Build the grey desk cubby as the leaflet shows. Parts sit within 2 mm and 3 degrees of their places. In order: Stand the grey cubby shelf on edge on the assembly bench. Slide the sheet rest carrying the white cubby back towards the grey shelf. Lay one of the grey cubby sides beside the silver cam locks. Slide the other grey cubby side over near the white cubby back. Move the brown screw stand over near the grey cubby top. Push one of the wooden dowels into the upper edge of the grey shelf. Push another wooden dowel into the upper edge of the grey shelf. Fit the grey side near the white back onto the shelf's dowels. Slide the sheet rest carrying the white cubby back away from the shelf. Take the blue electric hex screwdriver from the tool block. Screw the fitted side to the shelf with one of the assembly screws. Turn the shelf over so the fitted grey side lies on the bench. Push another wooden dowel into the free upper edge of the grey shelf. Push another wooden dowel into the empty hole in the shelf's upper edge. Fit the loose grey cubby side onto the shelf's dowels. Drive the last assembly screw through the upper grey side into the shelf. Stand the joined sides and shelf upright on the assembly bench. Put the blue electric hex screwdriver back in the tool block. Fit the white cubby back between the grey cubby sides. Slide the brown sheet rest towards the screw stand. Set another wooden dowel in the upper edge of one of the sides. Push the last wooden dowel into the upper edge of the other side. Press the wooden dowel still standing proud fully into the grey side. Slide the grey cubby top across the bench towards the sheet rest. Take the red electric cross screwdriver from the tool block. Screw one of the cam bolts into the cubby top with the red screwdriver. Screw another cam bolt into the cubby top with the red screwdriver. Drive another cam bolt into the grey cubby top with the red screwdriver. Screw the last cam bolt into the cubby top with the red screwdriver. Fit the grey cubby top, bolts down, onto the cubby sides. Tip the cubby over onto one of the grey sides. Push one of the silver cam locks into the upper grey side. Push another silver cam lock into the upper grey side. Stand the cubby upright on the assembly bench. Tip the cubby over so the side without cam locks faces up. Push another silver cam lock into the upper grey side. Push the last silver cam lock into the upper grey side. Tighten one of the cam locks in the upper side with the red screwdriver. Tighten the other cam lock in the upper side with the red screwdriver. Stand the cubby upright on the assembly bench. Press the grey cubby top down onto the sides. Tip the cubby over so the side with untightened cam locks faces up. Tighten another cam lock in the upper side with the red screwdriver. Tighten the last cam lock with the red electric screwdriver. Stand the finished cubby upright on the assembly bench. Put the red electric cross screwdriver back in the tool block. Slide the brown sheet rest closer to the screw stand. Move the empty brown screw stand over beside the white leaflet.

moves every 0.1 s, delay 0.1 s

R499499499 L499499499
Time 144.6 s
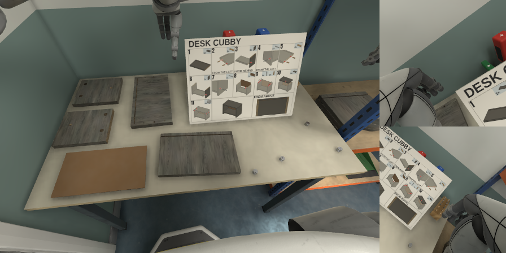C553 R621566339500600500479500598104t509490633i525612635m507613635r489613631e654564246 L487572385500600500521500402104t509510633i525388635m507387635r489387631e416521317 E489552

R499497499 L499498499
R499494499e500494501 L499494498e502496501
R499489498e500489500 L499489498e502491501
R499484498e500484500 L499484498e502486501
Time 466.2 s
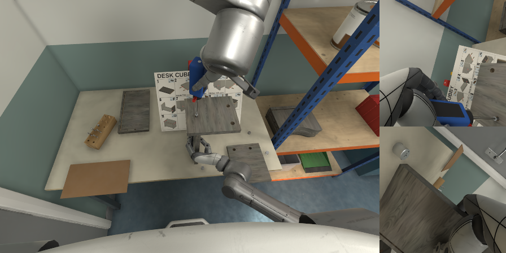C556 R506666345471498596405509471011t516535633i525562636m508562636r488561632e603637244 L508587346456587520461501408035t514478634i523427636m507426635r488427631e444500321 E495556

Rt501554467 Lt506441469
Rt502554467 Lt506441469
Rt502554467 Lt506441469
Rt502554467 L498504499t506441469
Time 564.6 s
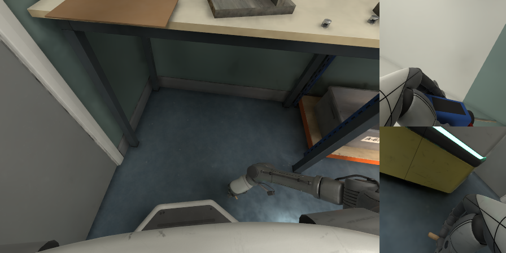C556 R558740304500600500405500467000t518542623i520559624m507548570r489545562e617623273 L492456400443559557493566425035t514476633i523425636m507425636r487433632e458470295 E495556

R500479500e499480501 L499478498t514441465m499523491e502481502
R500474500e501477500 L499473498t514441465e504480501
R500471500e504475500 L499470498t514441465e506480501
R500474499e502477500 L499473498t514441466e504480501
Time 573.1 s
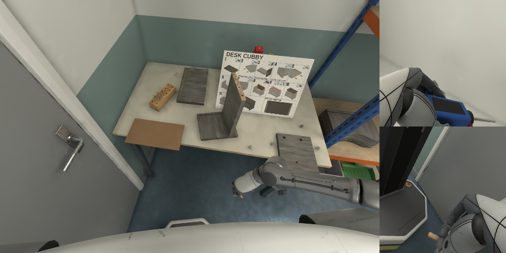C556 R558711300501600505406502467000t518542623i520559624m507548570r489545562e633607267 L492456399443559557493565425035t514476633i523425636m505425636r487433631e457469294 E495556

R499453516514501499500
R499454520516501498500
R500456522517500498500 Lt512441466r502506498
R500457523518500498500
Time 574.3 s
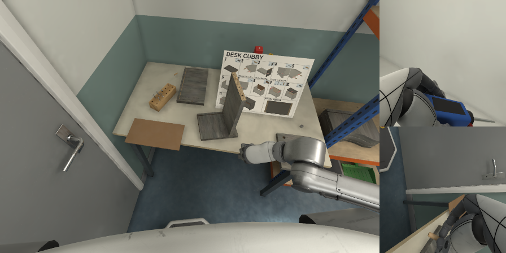C556 R557657328498574567403516480000t518542623i520559624m507548570r489545562e646592249 L492456399443559557493565425035t514476633i523425636m505425636r488433631e457469294 E495556

R497459519517501509500 L498498497
R497460519517501509500
R497460519517501509500
R497461519517502509500
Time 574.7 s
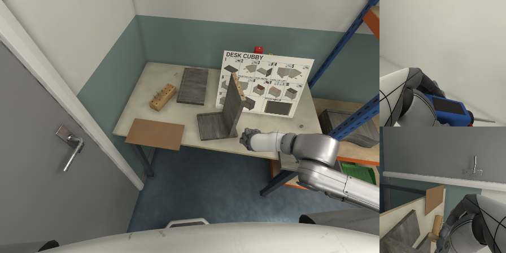C556 R555640337490556582402507484000t518542623i520559624m507548570r489545562e646593243 L492457399443559557493565425035t514476633i523425636m505425636r488433631e457469295 E495556

R497460520518502509500
R497461519518501509500
R497461519517501508500
R497461520517501508500 Lt511441466m501522491
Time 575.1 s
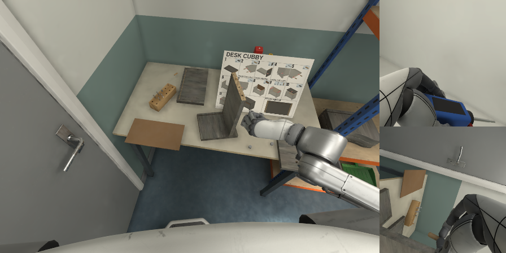C556 R554624346486535593401498486000t518542623i520559624m507548570r489545562e643599238 L492457399443559557493565425035t514476633i523425636m505425636r488433631e457469295 E495556

R496461522517502509500 Lt511441466
R495465524517502508500 Lt511441466
R493478528515504505500 Lt511441466
R491490532513505502500 Lt511441466
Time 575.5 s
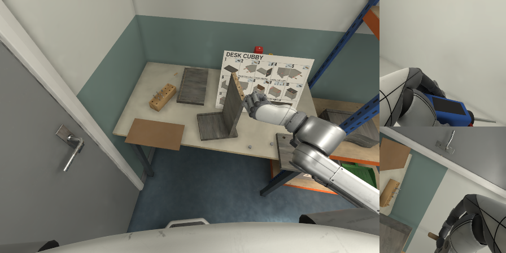C556 R553608356485511598401490487000t518542623i520559624m507548570r489545562e637608240 L492457399443559557493565425035t514476633i523425636m507425636r488433632e457469295 E495556

R491501528509505500500
R493505520505504499500
R496504510502503499500
hold
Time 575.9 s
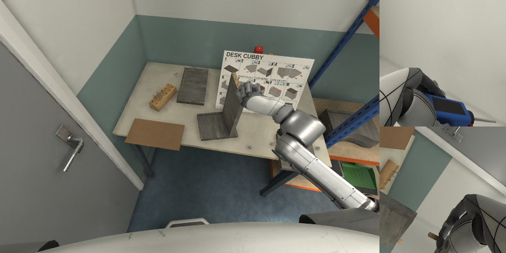C556 R550608367492500600401491492000t518542623i520559624m507548570r489545562e626620246 L492457399443559557493565425035t514476633i523425636m507425636r488433632e457469294 E495556

hold
hold
hold
hold
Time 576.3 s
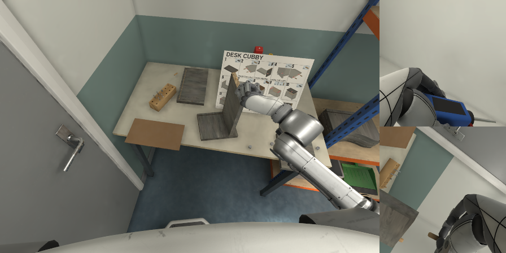C556 R550608367493500600401491493000t518542623i520559624m507548570r489545562e624621247 L492456399443559557493566425035t514476633i523425636m507425636r488433632e457469294 E495556

R498499498
hold
hold
R499499498
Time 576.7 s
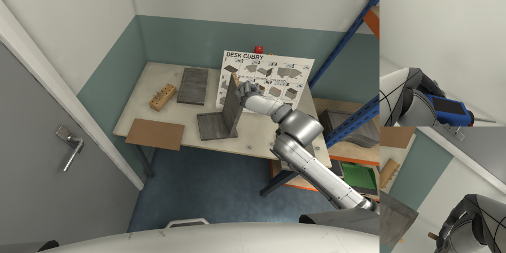C556 R550608367493500600401491493000t518542623i520559624m507548570r489545562e624621246 L492457399443559557493565425035t514476633i523425636m507425636r488433632e457469294 E495556

hold
hold
R499500499500495500500
R500502499501490500500
R501503500501486500500
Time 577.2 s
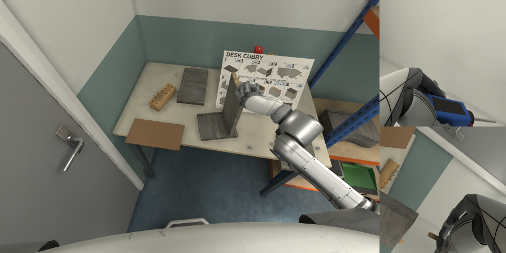C556 R550609367490500600401491490000t518542623i520559624m507548570r489545562e626620247 L492456399443559557493565425035t514476633i523425636m507425636r488433632e458469294 E495556

R501504500500484500500
R501504500500483500500e533447533
R501504500500482499500e527447536
R502503500500482499500e519451537
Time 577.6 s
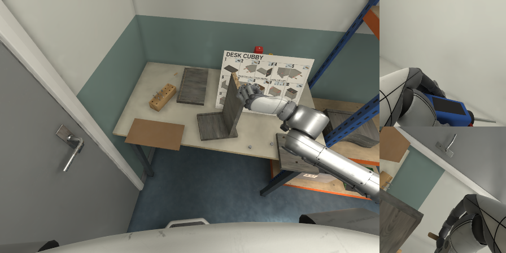C556 R549611367469500595405491469000t518542623i520559624m507548570r489545562e639603256 L492456399443559557493565425035t514476633i523425636m507425636r488433632e457469294 E495556

R501504500500482499500
R501504501500483500500
R501504501500484500500
R501503500500485499500
